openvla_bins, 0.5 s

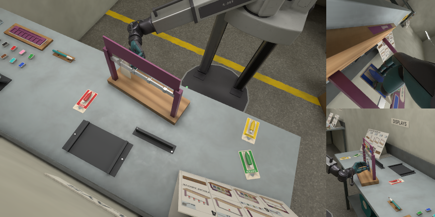R -161 -188 878, -54 69 -49, 82 57 -11, 24, tips 16 27 122, 21 67 123, 4 65 124, -13 63 120, -27 61 108. Base. Camera 820, 5 -46 -89

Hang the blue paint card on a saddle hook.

128 128 128 128 128 128 106 127 121 128 128 135 128 128 136 128 128 138 127 128 139 128 128 128 128
